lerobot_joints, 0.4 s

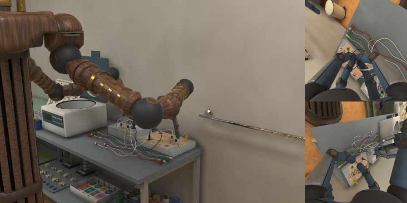R joints 90 69 -96 115 110 -75 -9, 515 -321 255, 0 70 -71, 87 35 35, 12, tips 0 -16 163, 146 0 157, 0 16 163, -146 0 157. L joints 32 50 -81 115 55 -81 61, 593 -113 218, 15 -50 -85, -96 13 -25, 5, tips 0 12 178, 11 -1 178, 0 -13 178, -14 0 178. Torso joints 432. Base. Camera -650 -1413 755, 71 66 -24, 68 -73 -1
{"right_j1.pos": 90.0, "right_j2.pos": 69.3, "right_j3.pos": -95.8, "right_j4.pos": 114.8, "right_j5.pos": 109.8, "right_j6.pos": -75.2, "right_j7.pos": -8.7, "right_grip.pos": 6, "right_thumb_x.pos": 0.0, "right_thumb_y.pos": -15.6, "right_thumb_z.pos": 163.2, "right_index_x.pos": 146.4, "right_index_y.pos": 0.2, "right_index_z.pos": 157.0, "right_middle_x.pos": 0.2, "right_middle_y.pos": 16.1, "right_middle_z.pos": 163.3, "right_ring_x.pos": -145.8, "right_ring_y.pos": -0.1, "right_ring_z.pos": 157.3, "left_j1.pos": 32.4, "left_j2.pos": 50.1, "left_j3.pos": -81.3, "left_j4.pos": 115.1, "left_j5.pos": 55.0, "left_j6.pos": -80.6, "left_j7.pos": 61.2, "left_grip.pos": 3, "left_thumb_x.pos": 0.0, "left_thumb_y.pos": 11.6, "left_thumb_z.pos": 177.8, "left_index_x.pos": 10.9, "left_index_y.pos": -0.9, "left_index_z.pos": 178.5, "left_middle_x.pos": 0.4, "left_middle_y.pos": -13.0, "left_middle_z.pos": 178.3, "left_ring_x.pos": -13.9, "left_ring_y.pos": -0.1, "left_ring_z.pos": 178.5, "t1.pos": 432.2, "forward.pos": 0.0, "left.pos": 0.0, "turn_left.pos": 0.0}

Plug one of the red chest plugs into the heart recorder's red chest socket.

{"right_j1.pos": 86.3, "right_j2.pos": 67.6, "right_j3.pos": -94.9, "right_j4.pos": 120.4, "right_j5.pos": 106.4, "right_j6.pos": -72.2, "right_j7.pos": -14.0, "right_grip.pos": 6, "right_thumb_x.pos": 0.0, "right_thumb_y.pos": -15.3, "right_thumb_z.pos": 163.2, "right_index_x.pos": 146.5, "right_index_y.pos": 0.2, "right_index_z.pos": 156.9, "right_middle_x.pos": 0.2, "right_middle_y.pos": 16.2, "right_middle_z.pos": 163.3, "right_ring_x.pos": -145.3, "right_ring_y.pos": -0.1, "right_ring_z.pos": 157.9, "left_j1.pos": 38.9, "left_j2.pos": 52.6, "left_j3.pos": -79.0, "left_j4.pos": 112.4, "left_j5.pos": 56.6, "left_j6.pos": -91.4, "left_j7.pos": 72.4, "left_grip.pos": 0, "left_thumb_x.pos": 0.0, "left_thumb_y.pos": -22.9, "left_thumb_z.pos": 149.4, "left_index_x.pos": -37.8, "left_index_y.pos": 0.6, "left_index_z.pos": 131.7, "left_middle_x.pos": -1.6, "left_middle_y.pos": 35.1, "left_middle_z.pos": 132.3, "left_ring_x.pos": 36.0, "left_ring_y.pos": 0.0, "left_ring_z.pos": 132.6, "t1.pos": 431.6, "forward.pos": 0.0, "left.pos": -0.1, "turn_left.pos": 0.0}
